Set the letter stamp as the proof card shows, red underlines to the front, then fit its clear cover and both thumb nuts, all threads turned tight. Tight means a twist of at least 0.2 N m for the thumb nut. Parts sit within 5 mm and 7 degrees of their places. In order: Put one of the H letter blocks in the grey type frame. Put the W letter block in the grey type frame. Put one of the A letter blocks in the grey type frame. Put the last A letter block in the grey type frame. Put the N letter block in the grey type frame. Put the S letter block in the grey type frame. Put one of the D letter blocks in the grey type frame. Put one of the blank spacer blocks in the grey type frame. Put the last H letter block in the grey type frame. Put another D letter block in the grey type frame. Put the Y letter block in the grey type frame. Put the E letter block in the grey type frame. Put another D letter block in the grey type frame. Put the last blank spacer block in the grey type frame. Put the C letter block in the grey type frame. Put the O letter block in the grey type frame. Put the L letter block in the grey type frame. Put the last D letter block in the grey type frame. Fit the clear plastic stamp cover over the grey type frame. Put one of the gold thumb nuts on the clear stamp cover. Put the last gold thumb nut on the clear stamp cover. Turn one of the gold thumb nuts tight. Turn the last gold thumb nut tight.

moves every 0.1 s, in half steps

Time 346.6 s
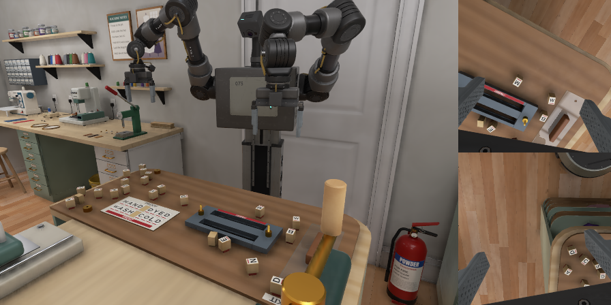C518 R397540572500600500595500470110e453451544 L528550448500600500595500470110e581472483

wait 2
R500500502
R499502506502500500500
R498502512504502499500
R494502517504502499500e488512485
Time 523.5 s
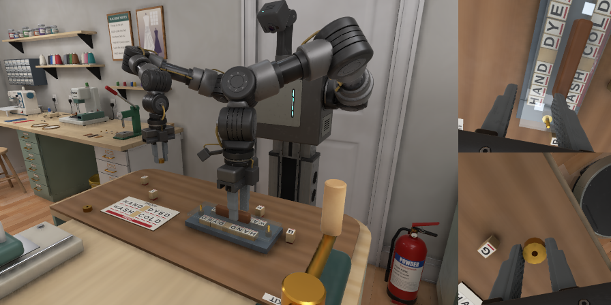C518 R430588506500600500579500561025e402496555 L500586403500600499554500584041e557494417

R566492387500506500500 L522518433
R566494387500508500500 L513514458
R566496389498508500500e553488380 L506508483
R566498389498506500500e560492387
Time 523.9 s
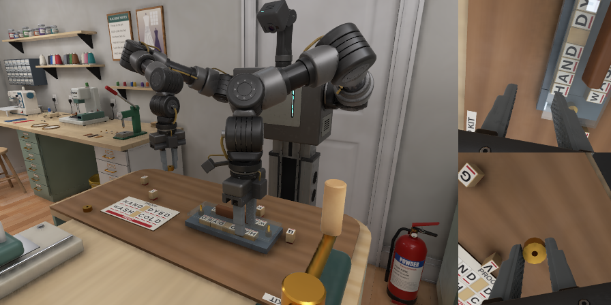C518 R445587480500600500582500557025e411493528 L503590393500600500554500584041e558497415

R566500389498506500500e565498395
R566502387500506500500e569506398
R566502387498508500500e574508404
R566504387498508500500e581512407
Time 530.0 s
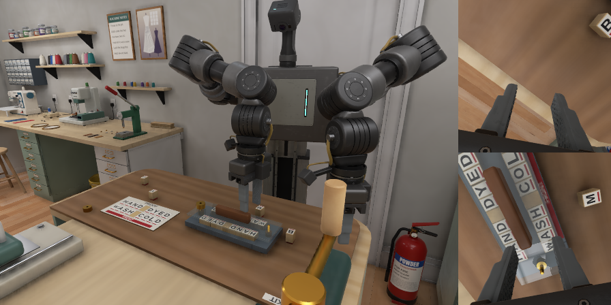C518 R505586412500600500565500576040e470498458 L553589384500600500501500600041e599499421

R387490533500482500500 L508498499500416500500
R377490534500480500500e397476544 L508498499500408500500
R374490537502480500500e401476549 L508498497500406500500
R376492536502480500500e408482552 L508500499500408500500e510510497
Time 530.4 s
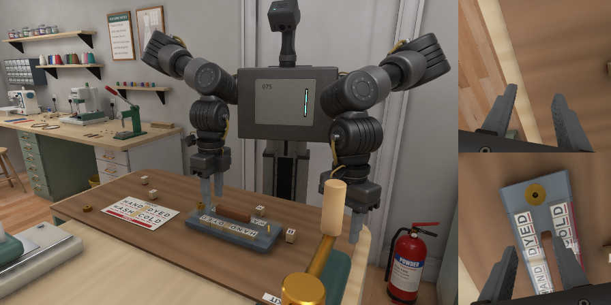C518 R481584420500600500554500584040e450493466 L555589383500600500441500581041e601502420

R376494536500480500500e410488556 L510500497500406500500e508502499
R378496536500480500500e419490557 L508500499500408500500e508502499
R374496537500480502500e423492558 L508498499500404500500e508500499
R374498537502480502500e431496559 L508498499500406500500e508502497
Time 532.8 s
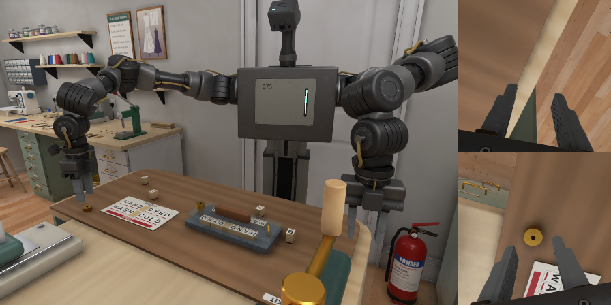C518 R386595447499600500504500600040e406507503 L564589381500600500594500466041e610503419

L502500500500484500500e498492502
L502500500
hold
hold
hold
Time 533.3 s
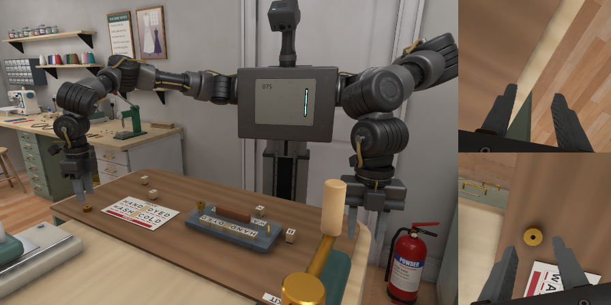C518 R386595447499600500504500600040e406507503 L565589381500600500596500472041e610502419

R500522498500472498500
R499544496500450498500e499528492
R499552496500458500500e496536497
R500544498
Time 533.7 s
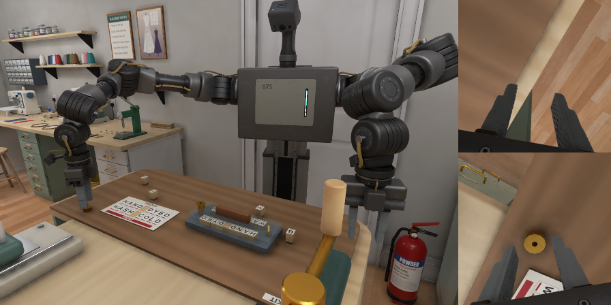C518 R386601446500600500481500598040e406511501 L565589381500600500596500472041e610502419

R500528500
R500512502500500500480
hold
hold
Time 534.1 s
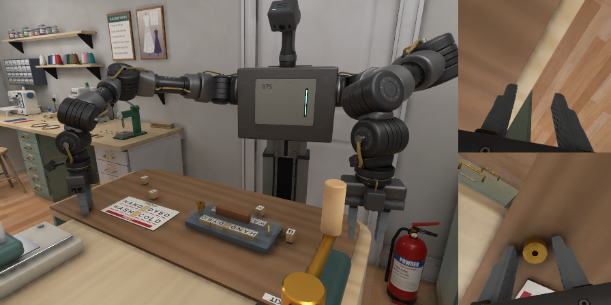C518 R386605446500600500480500598040e405514501 L565589381500600500596500472041e610502419

hold
hold
hold
R500498500500500500493
R500486500500500500504
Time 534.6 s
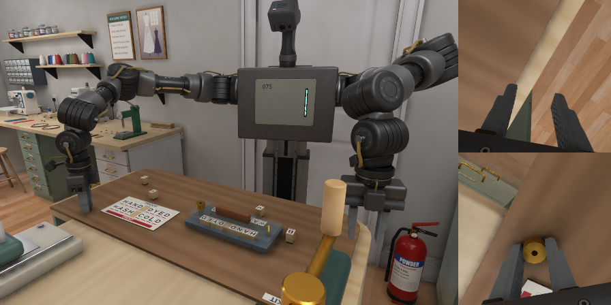C518 R386605446500600500480500598025e405514501 L565589381500600500596500472041e610502419

R502466500
R515438494498502500500
R535418489
R568414477500504500500
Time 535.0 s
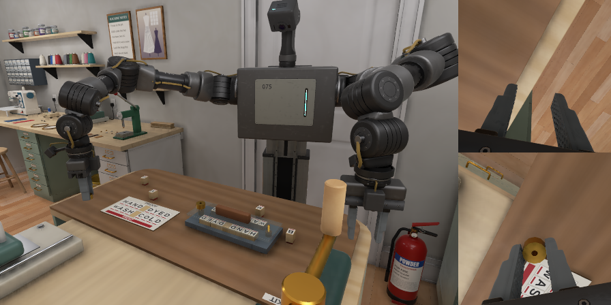C518 R390592445500600499481501598025e405508503 L565589381500600500596500472041e610502419

R597430469502506500500
R618456461502506500500e530458470
R628476457502508498500e534468463
R630488459502508498500e538480453
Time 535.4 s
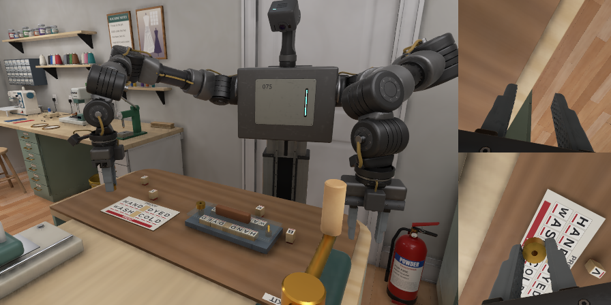C518 R414584437500600500486500599025e411500497 L565589381500600500596500472041e610502419

R628492459500508498500e544478450
R628496459500508500500e551478445
R632496457500508500500e557486440
R632498457500506500500e560496438
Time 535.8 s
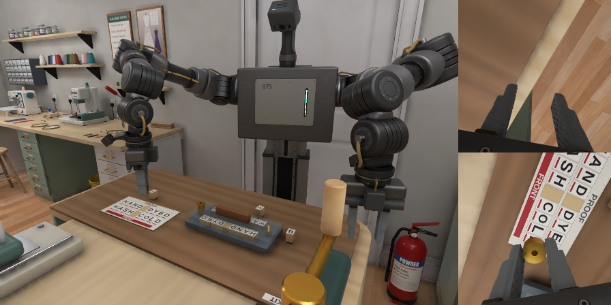C518 R440583428499600500492500600025e421496486 L565589381500600500596500472041e610502419

R630498457500506498500e566498437
R630498459500508498500e573498438
R628500459500508498500e585490439
R628502459500508500500e593490442
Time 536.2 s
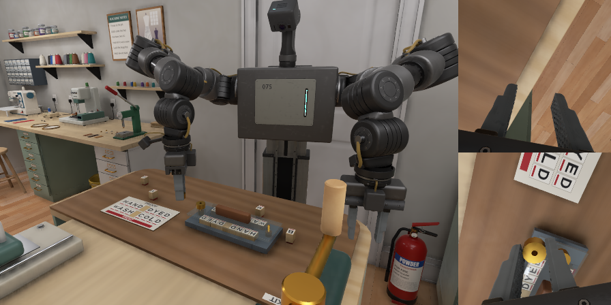C518 R466583420500600500497500600025e436495473 L565589381500600500596500472041e610502419

R628502457500508500500e598498445
R630504457500508500500e602508446
R630504457498506500500
R628508459498506500500
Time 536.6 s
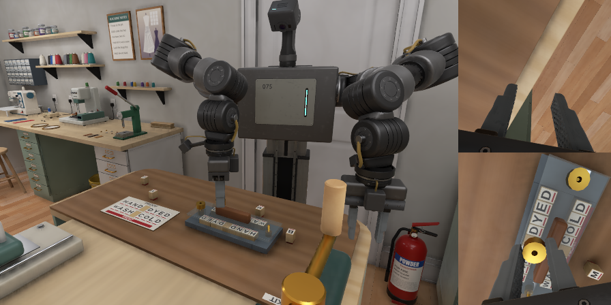C518 R492584411500600500502500600025e457496462 L565589381500600500596500472041e610502419

R624512460500508500500
R614520463500508498500
R597530467
R570530477498504500500
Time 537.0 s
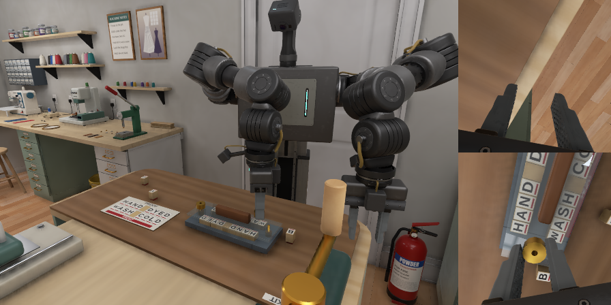C518 R515589403500600501506499600025e480502455 L565589381500600500596500472041e610502419

R543522486
R517512494
hold
R500500500
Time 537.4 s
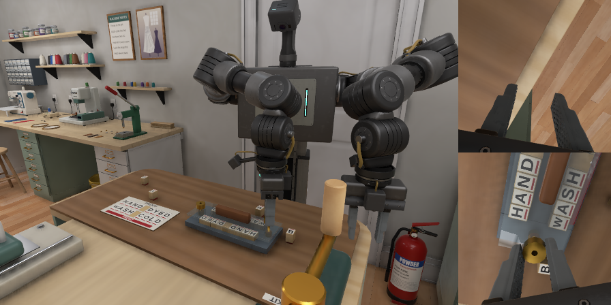C518 R518591402500600500507500600025e487506454 L565589381500600500596500472041e610502419

hold
hold
R500502500
R498506500
